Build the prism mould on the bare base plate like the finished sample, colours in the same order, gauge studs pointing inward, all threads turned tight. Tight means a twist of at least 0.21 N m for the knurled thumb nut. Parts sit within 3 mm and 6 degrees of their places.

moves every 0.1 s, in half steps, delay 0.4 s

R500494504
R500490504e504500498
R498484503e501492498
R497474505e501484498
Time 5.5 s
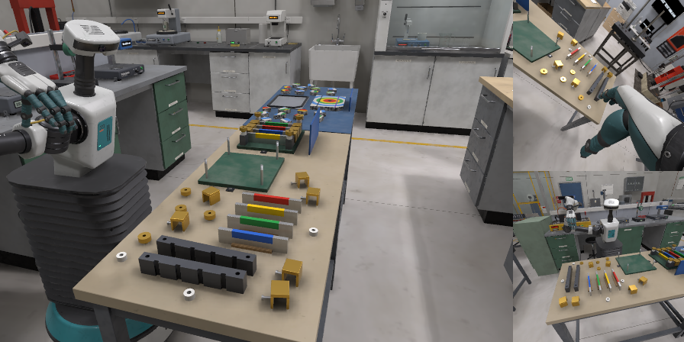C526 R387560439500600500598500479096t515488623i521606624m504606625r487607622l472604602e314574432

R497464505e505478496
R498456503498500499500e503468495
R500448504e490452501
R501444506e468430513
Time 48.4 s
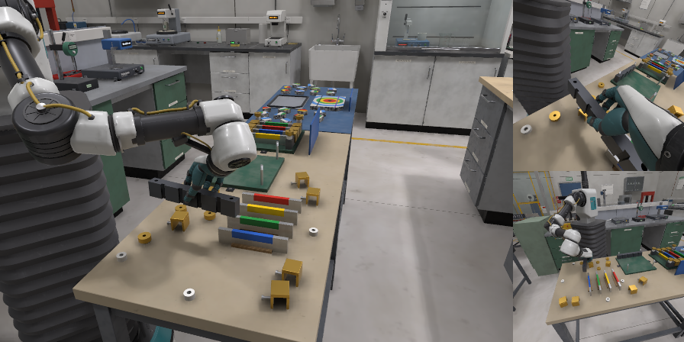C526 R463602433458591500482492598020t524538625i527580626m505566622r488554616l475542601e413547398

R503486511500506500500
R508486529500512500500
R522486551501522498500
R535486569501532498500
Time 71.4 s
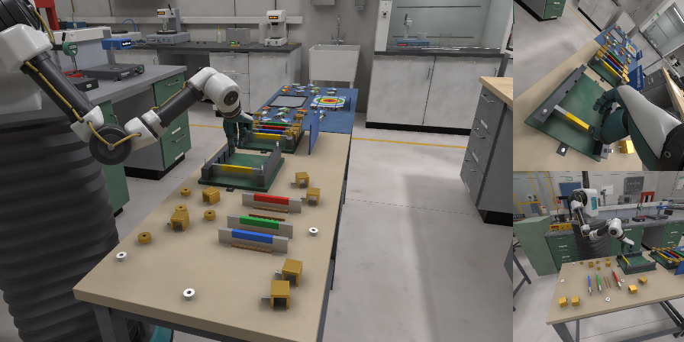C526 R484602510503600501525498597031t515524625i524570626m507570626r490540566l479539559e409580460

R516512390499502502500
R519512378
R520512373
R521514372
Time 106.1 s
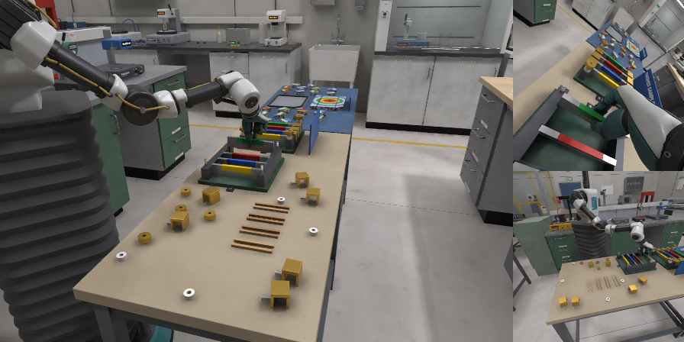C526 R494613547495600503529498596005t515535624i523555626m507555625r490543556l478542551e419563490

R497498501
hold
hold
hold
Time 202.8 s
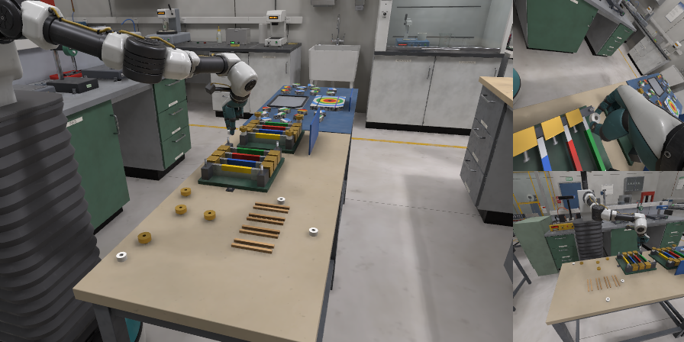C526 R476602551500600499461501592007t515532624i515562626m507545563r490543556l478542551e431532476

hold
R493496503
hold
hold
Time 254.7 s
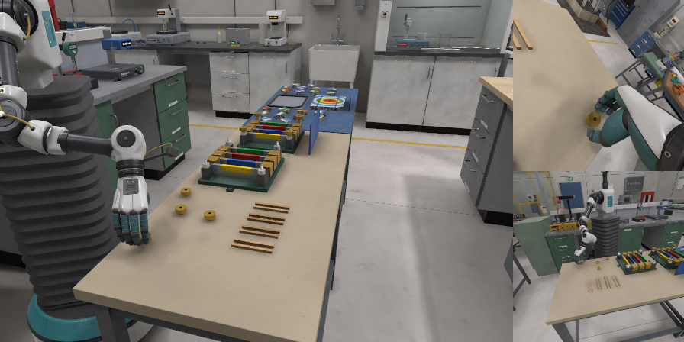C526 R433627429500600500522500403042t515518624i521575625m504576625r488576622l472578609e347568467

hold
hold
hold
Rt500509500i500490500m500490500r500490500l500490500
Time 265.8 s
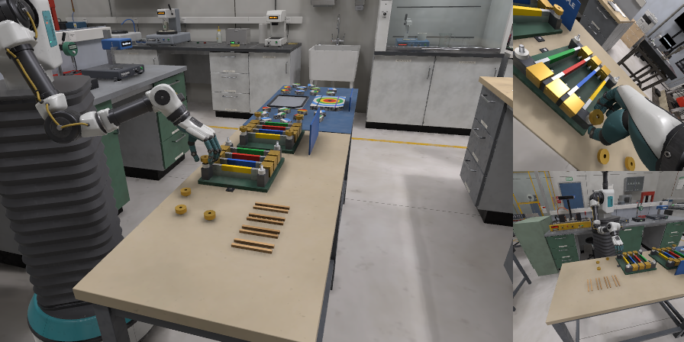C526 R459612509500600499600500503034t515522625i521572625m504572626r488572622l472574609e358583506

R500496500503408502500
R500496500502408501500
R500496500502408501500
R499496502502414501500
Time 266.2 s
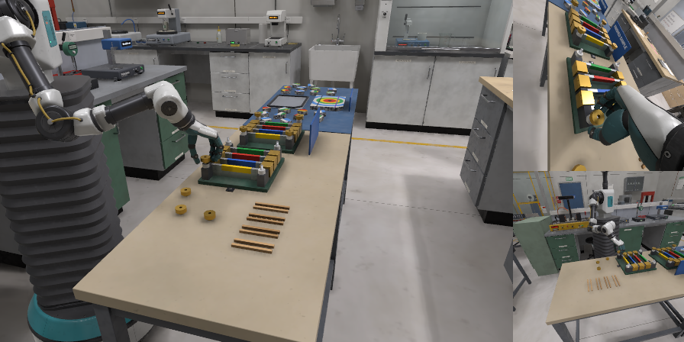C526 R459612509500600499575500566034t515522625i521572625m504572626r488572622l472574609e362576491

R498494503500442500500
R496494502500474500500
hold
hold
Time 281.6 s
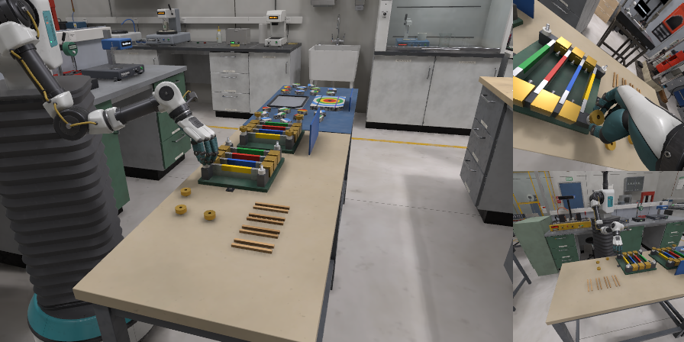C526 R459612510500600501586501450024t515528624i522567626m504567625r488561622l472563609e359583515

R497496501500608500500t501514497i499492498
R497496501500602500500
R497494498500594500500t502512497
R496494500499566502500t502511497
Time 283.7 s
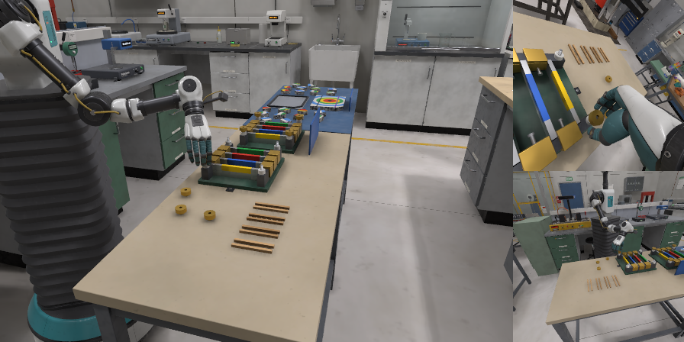C526 R459612509499600500539500408035t515521625i521572625m504571625r488572622l472574609e372576528

R497496501500388500500
R499498502500390500500
R499496502500394500500
R499496502502400501500
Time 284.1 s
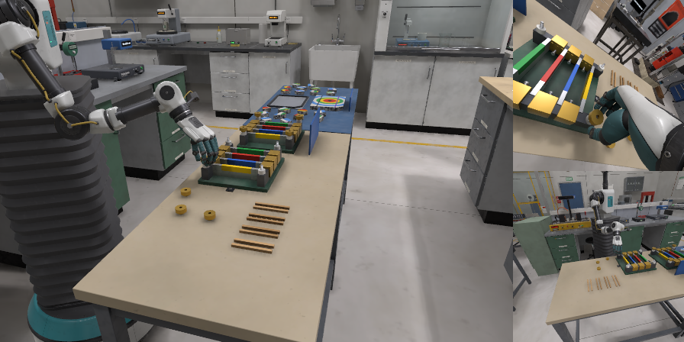C526 R459612509500600500593500464035t515522625i521572626m504571625r488572622l472574609e360583516

R500496500502402501500
R500496500503408502500
R498496499503408502500
R500494500502410501500
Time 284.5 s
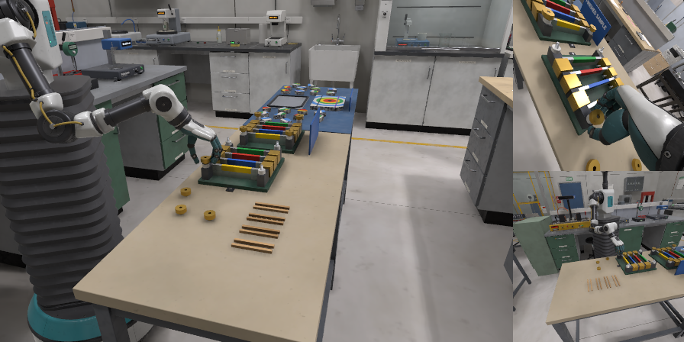C526 R459612509500600499593500538034t515522625i521572626m504571625r488572622l472574609e359580497

R500494500502410501500
R499496502502412501500
R498496503500440500500
R498494503500474500500
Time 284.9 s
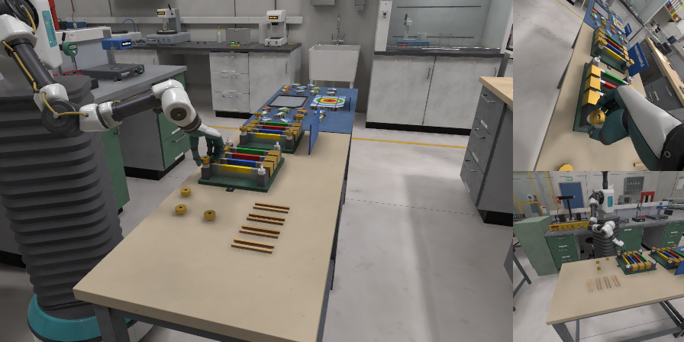C526 R459612509500600499550501586034t515522625i521572626m504571625r488572622l472574609e369572490

hold
hold
R496496500
Rt500506500i500494500m500495500r500494500l500495500
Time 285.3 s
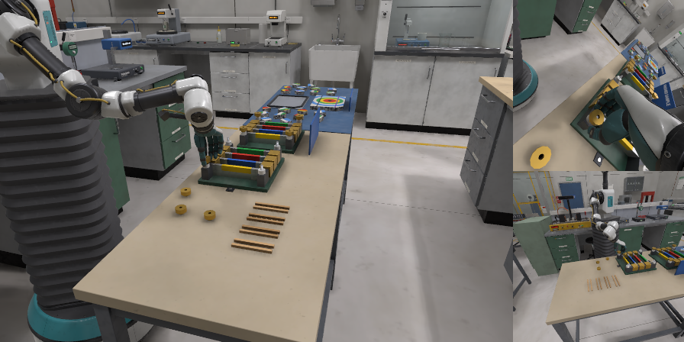C526 R460612509500600500503500600034t515522625i521572626m504571625r488572622l472574609e384562496

hold
Ri500498500m500495500r500494500l500495500
Rt500505498i500496498m500499499r500495500l500495500
Rt501512496i499493497m500498498
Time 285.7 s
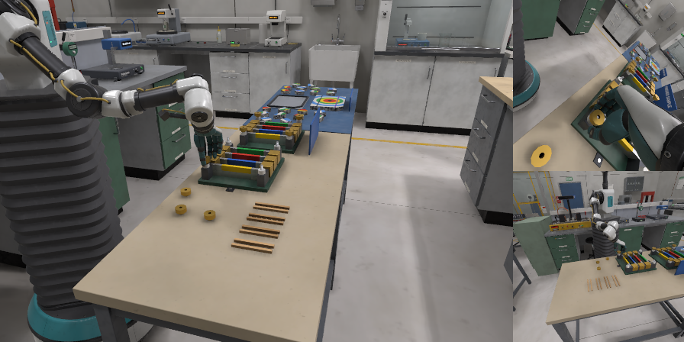C526 R459612509500600500502500600034t515523625i521571626m504571625r488572622l472574609e384562496

Rt501515495i499491497m500497498
Rt501519494i499488497m500495498
Rt502525491i499483496m500493498
R497496501500516500500t503526490i499483495
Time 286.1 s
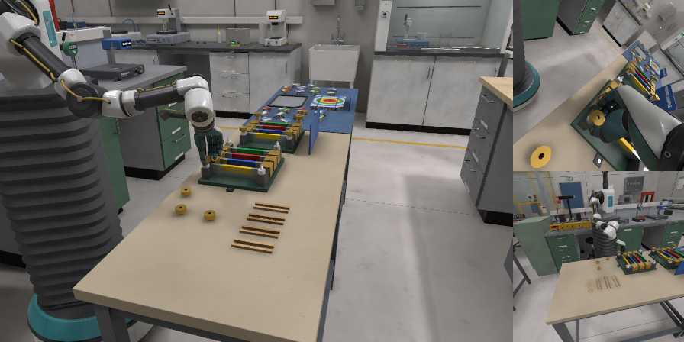C526 R459612509500600500502500600026t515528624i521569625m504568625r488564622l472567610e384562496

R496496502498550499500i500482495m501492498r500499500l501498500
R496496502498576499500t502524492i500483495
R496496502501588498500t502521493i499485496m501494498
R496496502501590498500t503518494i498487497
R498496503500592500500t503515495i498489497m500495498
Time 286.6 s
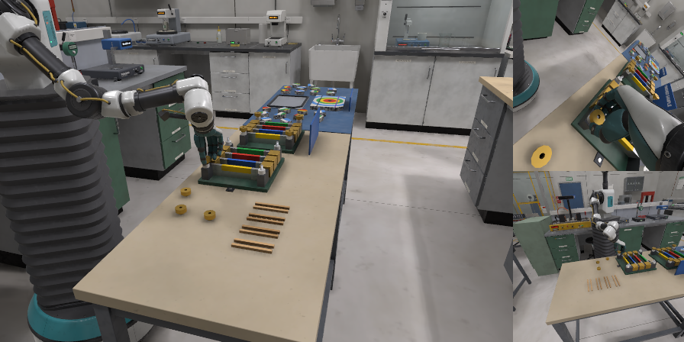C526 R459612509499600500506500600023t515530624i521568625m503567625r488563622l472566610e383562496

R498496503500594500500t503513496
R499496502500594500500t502511497i499490498m500496499
R499496502500598500500t502511497
R499496502498604499500
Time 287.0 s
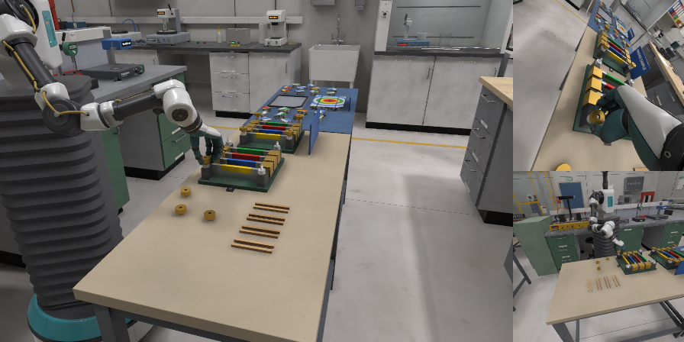C526 R459612509500600500559500581023t514530624i522569626m504567625r488562622l473564610e368572489

R499498502497610501500
R500498500497612501500t501511497m500497499
R500498500499614502500
R498496499499614502500t501510497m500498499
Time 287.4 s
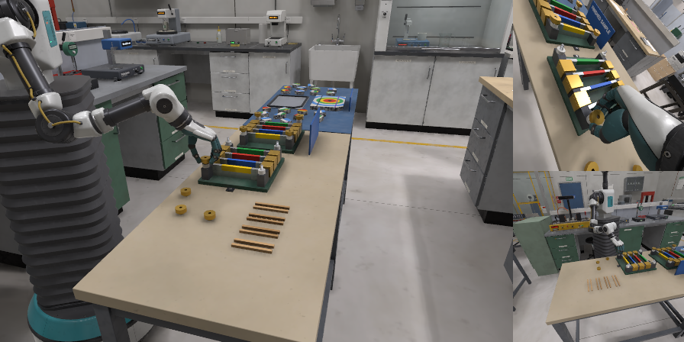C526 R459612509500600501596500527023t515529624i521568626m504567625r488562622l473564610e358580496

R498496499497614501500i500491498
R498496499497614501500
R498496499498612499500t501512497
R498496499498610499500t502514496i499491497
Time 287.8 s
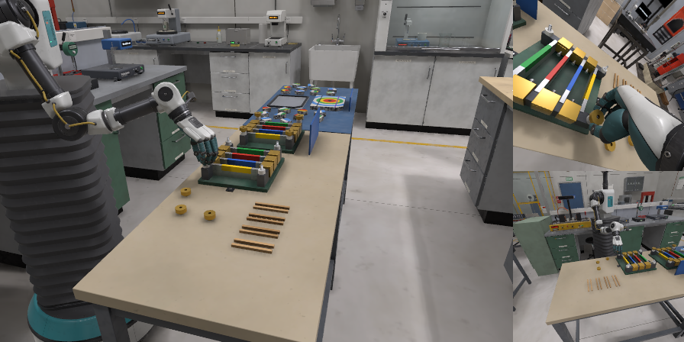C526 R459612510500600501588500452023t515529624i521568626m504566625r488562622l473564610e360583516

R498496499500606500500t502515496
R498496499500598500500
R498496499500584500500t503516496i499490498m501498500
R497494498500552500500t504518495i499490497
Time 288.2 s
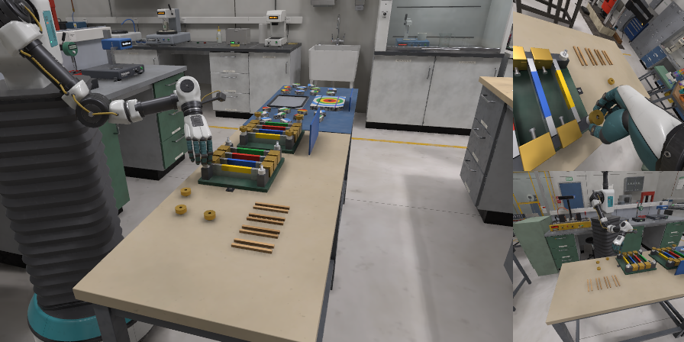C526 R459612510500600501527501404024t515528624i522567626m504566624r488562622l473564610e373575529

hold
R497496498500504500500t504516495i499490497
Rt503515496i499491498m500498499
R497496498t503514496
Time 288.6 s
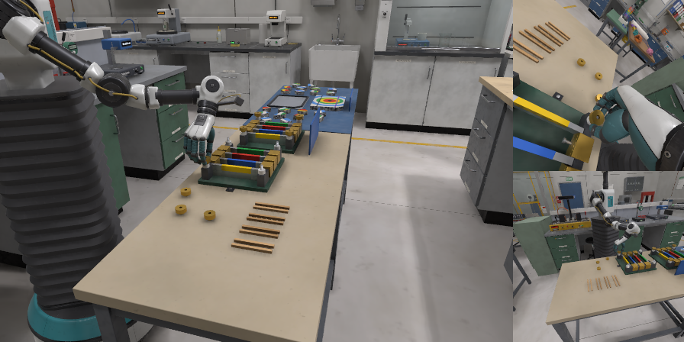C526 R460612510500600500461500408023t514528624i521567625m504566625r488562622l473564610e389560532

Rt503513497i499492498
Rt501506499i500496499m500499500
Rt499500500i500500499m500501500
R498496499501480498500t500498500i500503500m500503500r500503500l500503500
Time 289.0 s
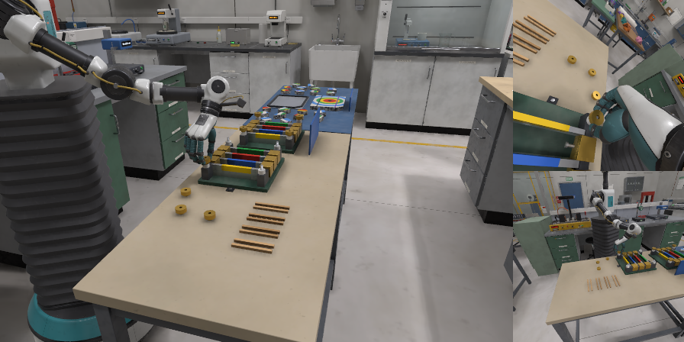C526 R460612510500600500452500412023t515528624i521567625m504565625r488562622l473564610e392556532

R497498501501448498500t500497499i500505500m500505500r500505500l500505500
R496498502500422500500
R496498502500404500500t500498500i500502500
R496498502500396500500
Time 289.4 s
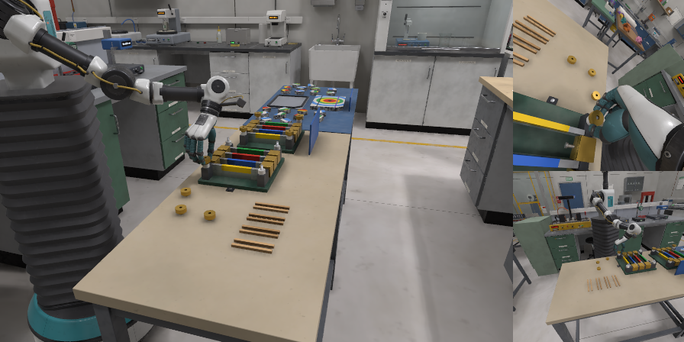C526 R460612509500600500452500412025t515526624i521567625m504566625r488562622l473564610e392556532

R494498501500390500500
R497496501500390500500r500506500l500506500
R497496501498386499500m500501500
R497496501499388497500r500504500
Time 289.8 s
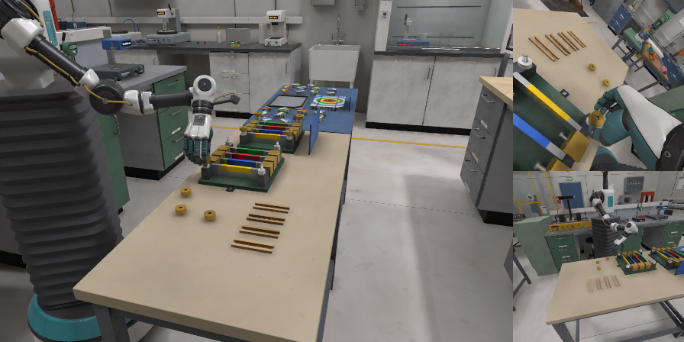C526 R460612509500600500498500400033t515523624i521572625m504570625r488567622l473568610e380570531

R497498501501388498500
R497496501500388500500
R499496502500388500500
R499498502502392501500
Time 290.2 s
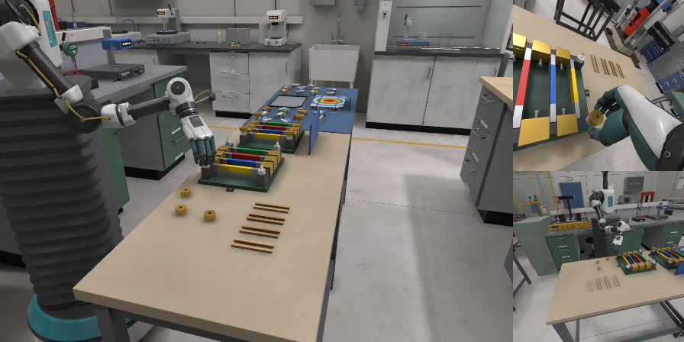C526 R459612509500600500569500428034t515522624i521572625m504571625r488571622l473573610e364581522

R499498502502396501500
R499496502502402501500
R499496502502404501500
R500496500502406501500
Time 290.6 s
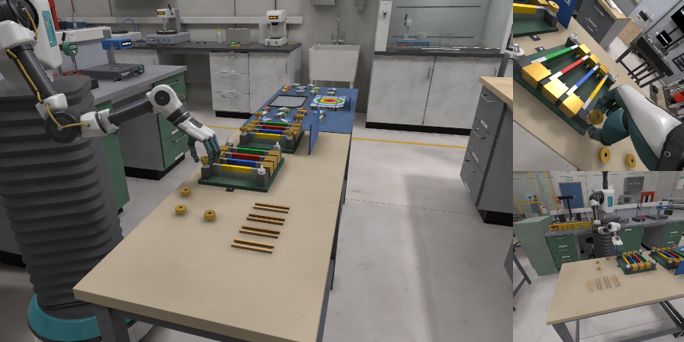C526 R459612509500600499600500498034t515522624i521572625m504571625r488572622l473574610e357583505

R498496499502408501500
R498494499502410501500
R500494500502408501500
R499496502502420501500
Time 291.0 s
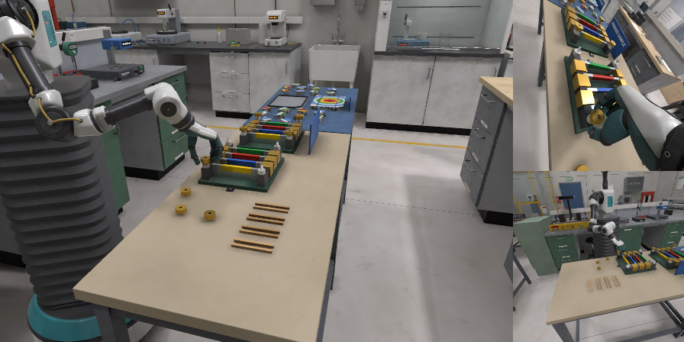C526 R459612509500600499577500563034t515522624i521572625m504571625r488572622l473574610e363576491

R498496503500452500500
hold
hold
hold
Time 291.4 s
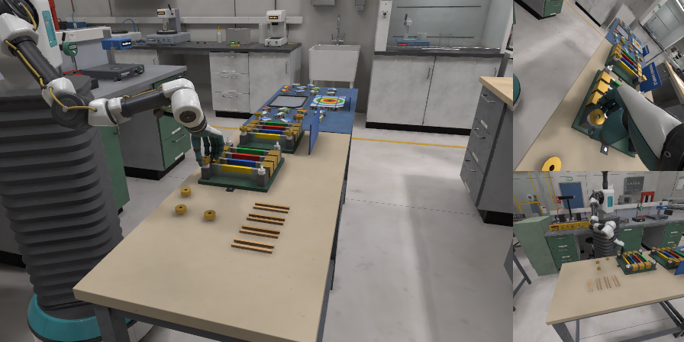C526 R459612509500600500523500597034t515522624i521572625m504571625r488572622l473574610e378566493

Rt500502500i500498500m500498500r500497500l500499500
Rt500505500i500495500m500496500r500494500l500496500
Rm500496500r500494500
Rt500504500i500495500m500496500l500496500
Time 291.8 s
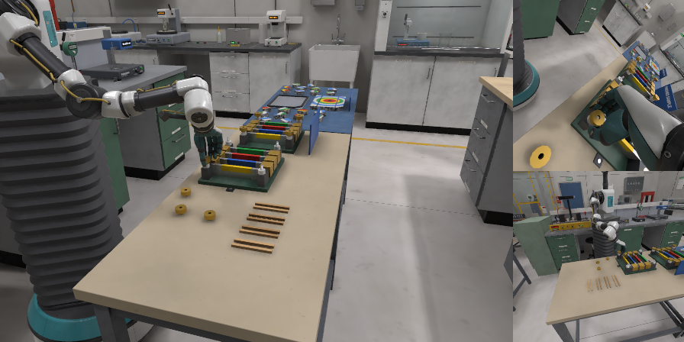C526 R459612509500600500502500600034t515522624i521572625m504571625r488572622l473574610e384562496

Rt500505499i500497499m500499500r500497499l500495500
Rt501515496i499493498m500498499
Rt502523492i499489496m500496498
R497496501500506500500t502520493m500495498
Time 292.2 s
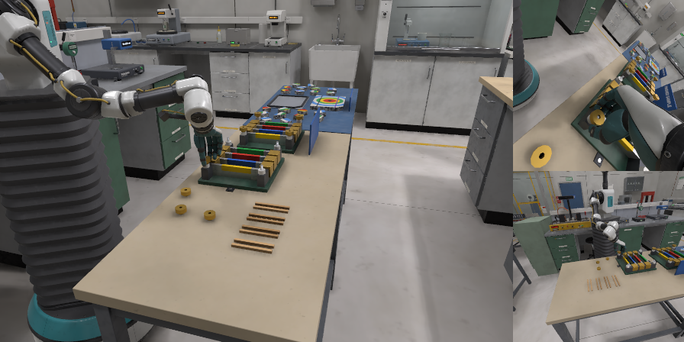C526 R459612509500600500503500600027t515526624i521569626m504568625r488567622l473571610e384562496

R499494502500536500500t502520494i500487497m500493498r500498500l500498500
R498494503500566500500i500486497
R496494502500586500500t501521493i499485496m500492498
R497494501500590500500i498486496
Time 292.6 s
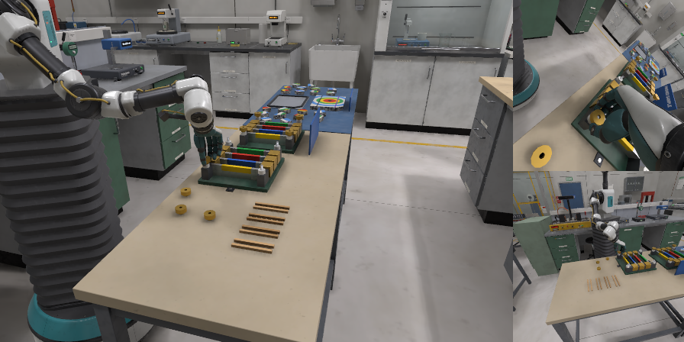C526 R459613509500600500503500600024t515529624i521568625m504568625r488564621l473567610e384562496

R499496502500592500500t502518494i499488497m501493498
R499496502498592499500t502517495i499489497
R499496502498594499500t501516495m501494498
R499496502498596499500t501514496i499490497m500495498
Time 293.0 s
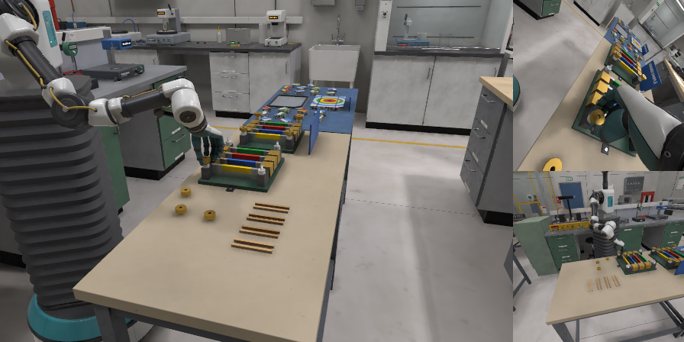C526 R459612509500600500540500592023t515530624i522567625m504568625r488563621l473565610e373569491

R499496502500602500500t500513496
R500496500498606499500t500512497i499491498
R500496500498612499500
R498496499497614501500i499492498
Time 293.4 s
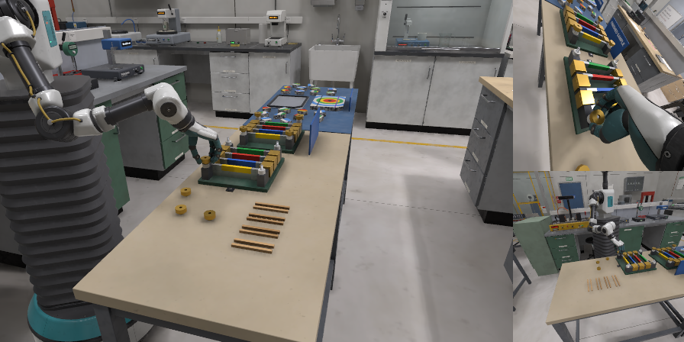C526 R459612509500600500587500549023t515529624i522568625m504567625r488562621l473565610e361578492

R498496499497614501500
R499496497497614501500m500496499
R499496497497612501500t501512497
R497496498498612499500i499493498
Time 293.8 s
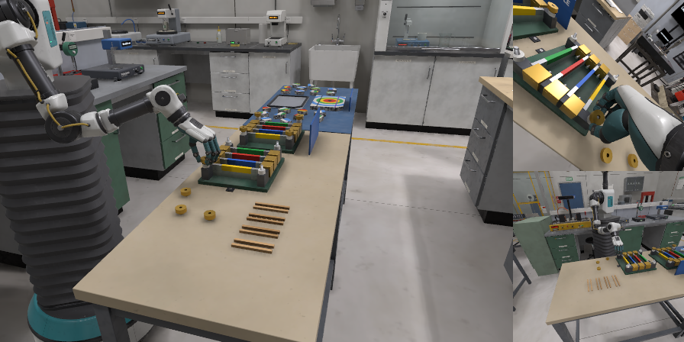C526 R459612510500600501597500477024t515528624i522567625m504567625r488562621l473565610e358583510

R497496498498610499500m500497499
R497496498500608500500
R497496498499600502500
R497496498499592502500
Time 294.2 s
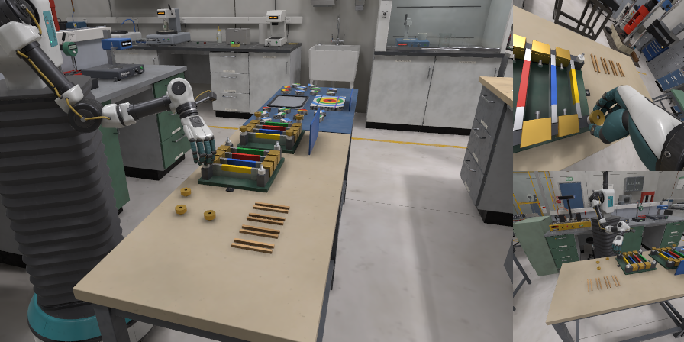C526 R460613510500600501552501415024t515528624i522567625m504567625r488562621l473565610e367579526

R494494499500564500500
R494494499500532500500
hold
hold
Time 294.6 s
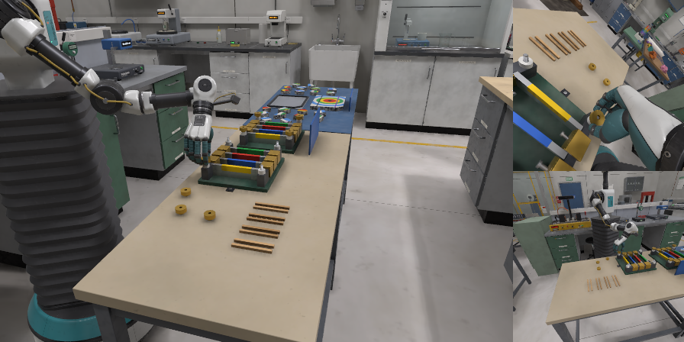C526 R460613510500600500480500402024t515528624i521567625m504567625r488562621l473565610e384565532

Rt500512497i499495499
R496496500501496498500t500505499i500498500m500499500
R496496500501468498500t500499500i500501500m500501500
R496498500502438501500t500498500i500503500m500503500r500503500l500503500
